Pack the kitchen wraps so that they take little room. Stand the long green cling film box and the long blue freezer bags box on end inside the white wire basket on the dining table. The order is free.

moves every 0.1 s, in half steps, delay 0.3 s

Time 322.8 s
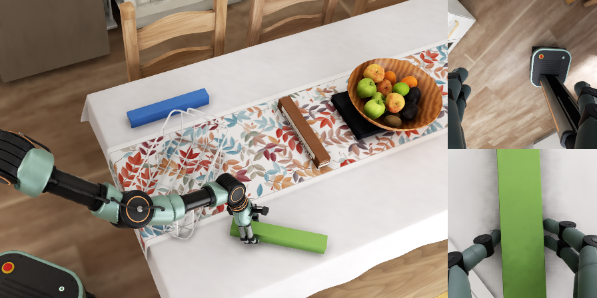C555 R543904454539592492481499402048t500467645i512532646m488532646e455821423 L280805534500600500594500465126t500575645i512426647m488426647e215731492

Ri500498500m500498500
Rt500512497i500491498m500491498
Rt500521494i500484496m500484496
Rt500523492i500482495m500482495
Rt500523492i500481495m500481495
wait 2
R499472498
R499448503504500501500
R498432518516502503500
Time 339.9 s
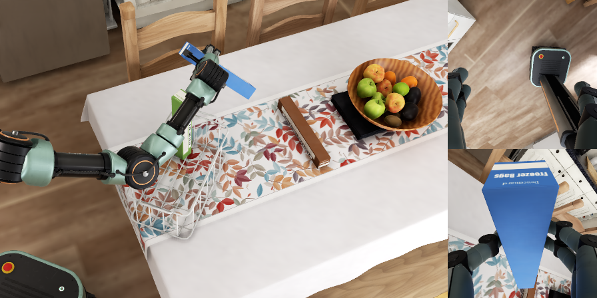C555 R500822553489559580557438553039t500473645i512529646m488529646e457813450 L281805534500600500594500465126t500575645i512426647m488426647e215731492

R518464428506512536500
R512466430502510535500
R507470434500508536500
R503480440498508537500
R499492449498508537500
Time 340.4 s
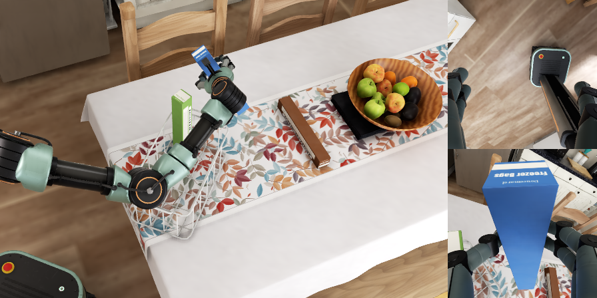C555 R506811535482548586580457541039t500473645i512529646m488529646e465806430 L281805534500600500594500465126t500575645i512426647m488426647e215731492

R496500457498506537500
R493506460497506535500
R492506471497504528500
R493502481496502520500
R494500489499502511500
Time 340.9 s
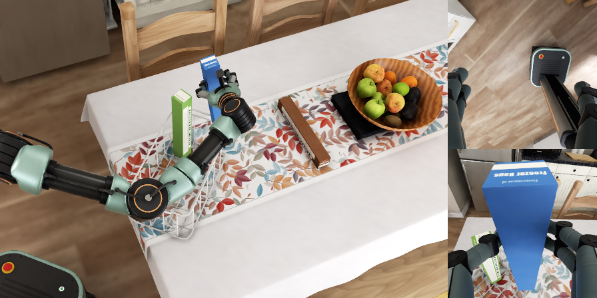C555 R507809522473541587593487535039t500473645i512529646m488529646e467796416 L281805534500600500594500465126t500575645i512426647m488426647e215731492

hold
R497498497500500500500
hold
hold
hold
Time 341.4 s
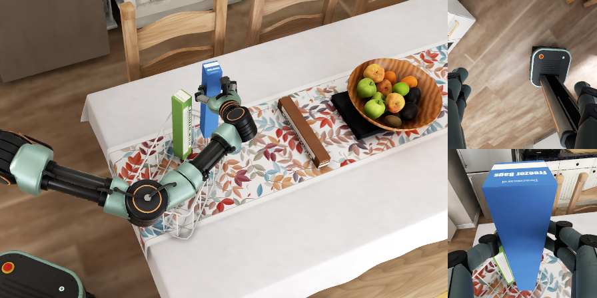C555 R506810518470539587594500533039t500473645i512529646m488529646e467792411 L281805534500600500594500465126t500575645i512426647m488426647e215731492

hold
R495496498
R493494498
hold
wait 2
R496518499
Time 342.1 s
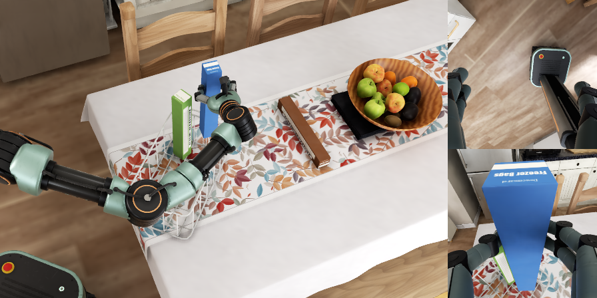C555 R506810518469539587594500533039t500473645i512529646m488529646e467792411 L281805534500600500594500465126t500575645i512426647m488426647e215731492

R496540501500498500500
R496564501
R496578501499498498500
R497586499
R497584499
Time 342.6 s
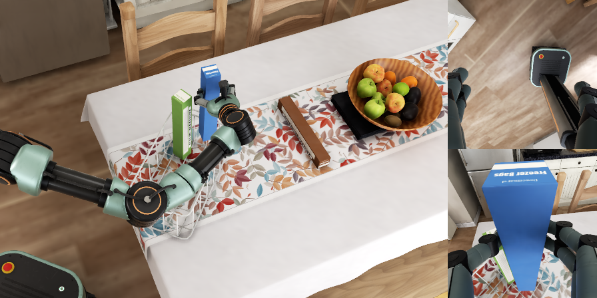C555 R505816519469539587594500534039t500473645i512529646m488529646e467795412 L280805534500600500594500465126t500575645i512426647m488426647e215731492

R497586499
R497582499
R497574497
R497556499
R497538499
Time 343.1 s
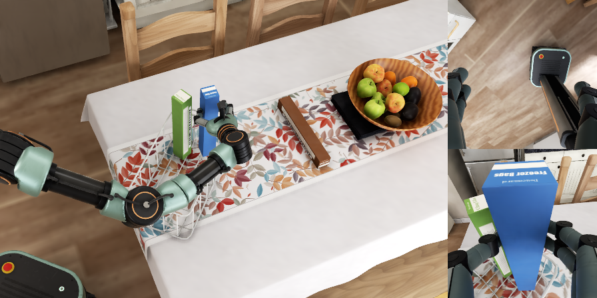C555 R505839519468540586594499535039t500473645i512529646m488529646e463808418 L281805534500600500594500465126t500575645i512426647m488426647e215731492

R497524499
R497514497
R497508497
hold
R499500498498500501500
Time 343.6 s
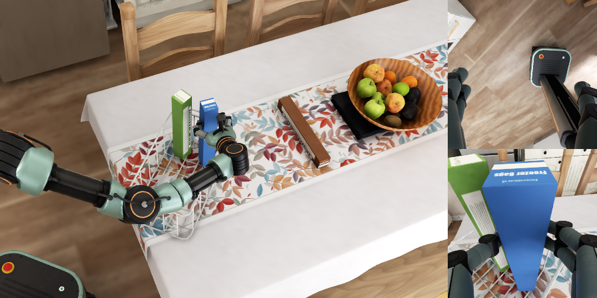C555 R505852519468540586594499535039t500473645i512529646m488529646e460815423 L281805534500600500594500465126t500575645i512426647m488426647e215731492

hold
hold
Rt500517495i500486497m500486496
R499498498t500506499i500495499m500495499
Rt500499500i500501500m500501500
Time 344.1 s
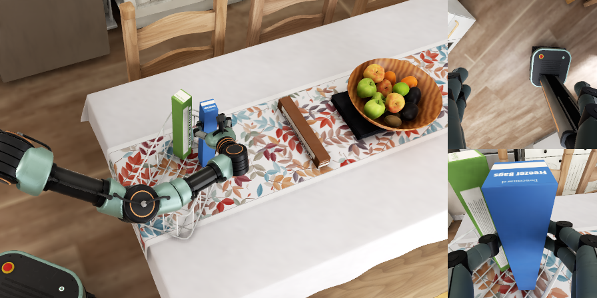C555 R505853519468540586594500535039t500473645i512529646m488529646e459815424 L280805534500600500594500465126t500575645i512426647m488426647e215731492

Rt500498500i500502500m500502500
Rt500497500i500503500m500503500
Rt500497500i500504500m500504500
Rt500486500i500512500m500512500
R498494494t500495500i500503500m500503500
R502488482t500489500i500509500m500509500
R511482464t500489500i500510500m500510500
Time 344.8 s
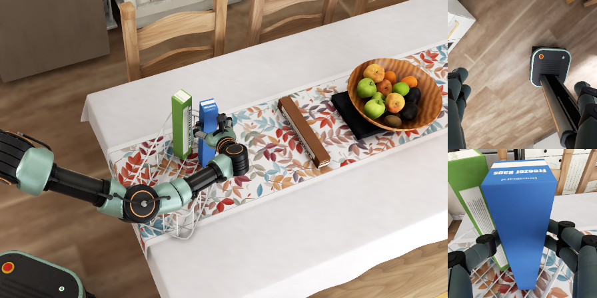C555 R505853519468540586594500535046t500469645i512532646m488532646e459815424 L280805534500600500594500465126t500575645i512426647m488426647e215731492

R519472445
R524466428i500506500
R530466422
R533468423
R536470426
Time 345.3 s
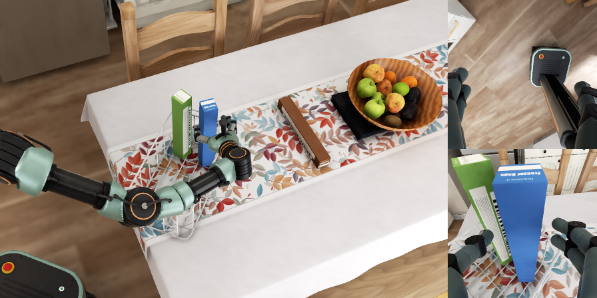C555 R508850513468540586594500535076t500453645i512546647m488546647e461812419 L280805534500600500594500465126t500575645i512426647m488426647e215731492

R535472429
R528476440
R518482456
R509490476
hold
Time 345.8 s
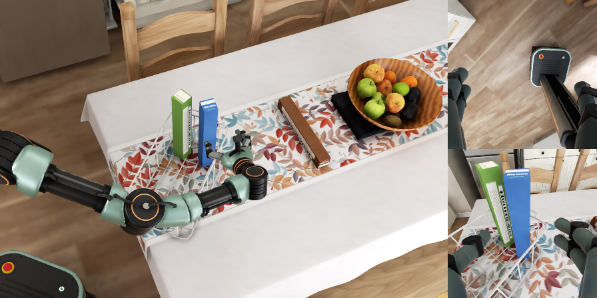C555 R517842493468540586594500535080t500451645i512548647m488548647e464801411 L280805534500600500594500465126t500575645i512426647m488426647e215731492

R497498499
hold
hold
hold
hold
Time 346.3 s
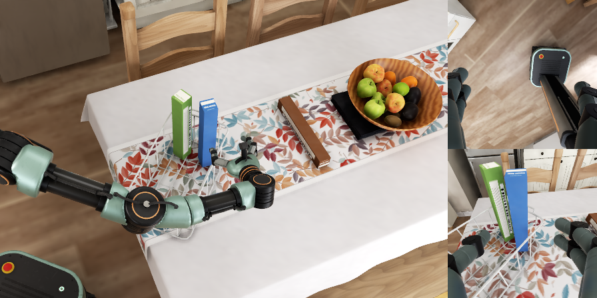C555 R520840487468540586594500535080t500451645i512548647m488548647e465800411 L281805534500600500594500465126t500575645i512426647m488426647e215731492

hold
hold
hold
hold
hold
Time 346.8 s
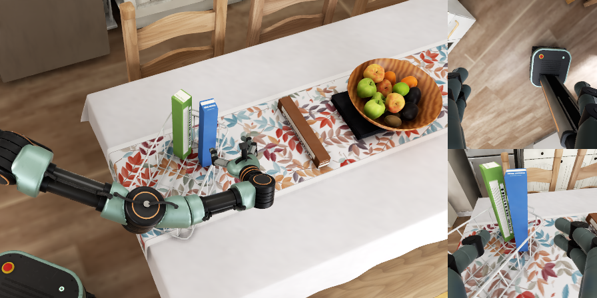C555 R520840487468540586594500535080t500451645i512548647m488548647e465800411 L281805534500600500594500465126t500575645i512426647m488426647e215731492

hold
hold
hold
hold
hold
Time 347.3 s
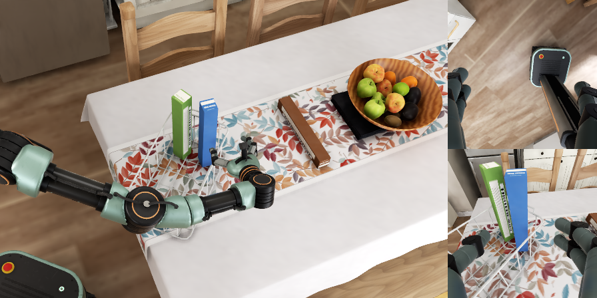C555 R520840487468540586594500535080t500451645i512548647m488548647e465800411 L281805534500600500594500465126t500575645i512426647m488426647e215731492

done
